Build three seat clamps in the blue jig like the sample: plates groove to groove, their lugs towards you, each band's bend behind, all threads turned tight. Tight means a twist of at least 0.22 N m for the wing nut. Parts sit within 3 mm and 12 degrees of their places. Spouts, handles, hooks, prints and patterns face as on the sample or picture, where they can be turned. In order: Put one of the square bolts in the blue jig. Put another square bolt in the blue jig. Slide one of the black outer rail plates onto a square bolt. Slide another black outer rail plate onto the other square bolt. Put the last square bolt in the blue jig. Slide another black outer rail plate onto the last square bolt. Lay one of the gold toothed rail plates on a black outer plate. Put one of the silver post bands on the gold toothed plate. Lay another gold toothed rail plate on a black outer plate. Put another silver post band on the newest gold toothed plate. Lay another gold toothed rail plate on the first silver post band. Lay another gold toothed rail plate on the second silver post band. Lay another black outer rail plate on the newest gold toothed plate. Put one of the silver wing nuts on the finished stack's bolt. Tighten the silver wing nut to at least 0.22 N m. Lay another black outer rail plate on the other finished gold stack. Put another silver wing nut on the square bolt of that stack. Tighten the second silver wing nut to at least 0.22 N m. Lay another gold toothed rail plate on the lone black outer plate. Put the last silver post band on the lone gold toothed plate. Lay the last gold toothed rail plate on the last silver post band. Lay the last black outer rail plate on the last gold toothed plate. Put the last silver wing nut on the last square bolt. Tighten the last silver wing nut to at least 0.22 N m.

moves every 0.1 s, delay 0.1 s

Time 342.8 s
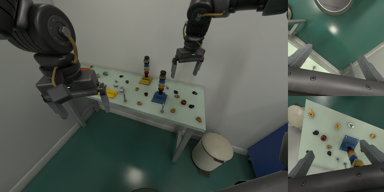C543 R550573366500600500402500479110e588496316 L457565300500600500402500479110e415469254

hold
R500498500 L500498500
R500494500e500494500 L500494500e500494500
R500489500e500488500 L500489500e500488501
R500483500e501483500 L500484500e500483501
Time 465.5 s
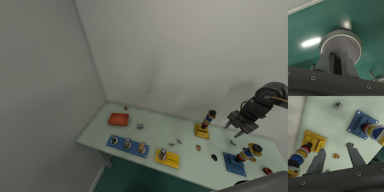C543 R630645330500600500527500404052e653556278 L430686248500600500574500567030e422636172

R559509486500556499500
R555516483500555499500
R546529477500555499500
R535540472500555500500e501507488
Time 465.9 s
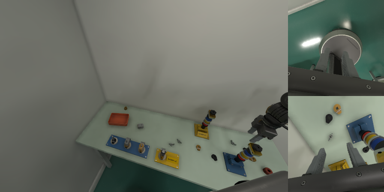C543 R656649323500600500444500417052e655557268 L430686248500600500574500567030e422636172

R524547470500554500500e501506493
R516549472500552499500e499503502
R509542480500541499500e498502511
R504533488501529499500
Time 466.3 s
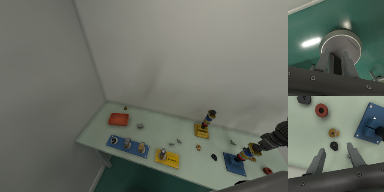C543 R668669311500600499401500484052e655559266 L430685248500600500574500567030e422636172

R501519495501515500500
R499505499500505500500
hold
hold
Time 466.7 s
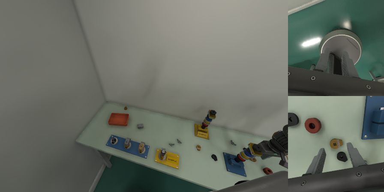C543 R669678308500600500401500512052e655560270 L430685248500600500574500567030e422636171

R500511501
R500522501
R500522501
R500516500500500500460
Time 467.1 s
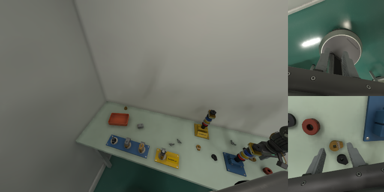C543 R669684308500600499401500512052e653563276 L430685248500600500574500567030e422636172

R499508499501500500460
R500502499501500500460
R500500500500500500464
hold
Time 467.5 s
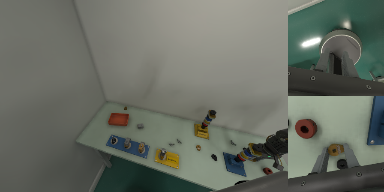C543 R669687308500600500401500512036e652564278 L430685248500600500574500567030e422636172

Re500501497
hold
hold
hold
